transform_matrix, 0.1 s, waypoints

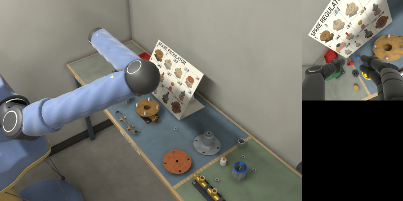R 709 -201 249, 59 4 -81, -66 -56 -51, 42, tips 0 -33 177, 15 31 178, -15 31 178. Base. Camera -140 -1196 1233, 51 52 -68, 70 -72 -2
matrix: 0.475 -0.657 0.586 0.709 -0.828 -0.560 0.043 -0.201 0.299 -0.505 -0.809 0.249; gripper: 0.042; thumb: 0.000 -0.033 0.177; index: 0.015 0.031 0.178; middle: -0.015 0.031 0.178
base: 0.000 0.000 0.000

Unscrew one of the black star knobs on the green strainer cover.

matrix: 0.224 -0.834 0.504 0.730 -0.970 -0.240 0.035 -0.166 0.092 -0.497 -0.863 0.249; index: 0.015 0.032 0.178; middle: -0.015 0.032 0.178
base: 0.000 0.000 0.001
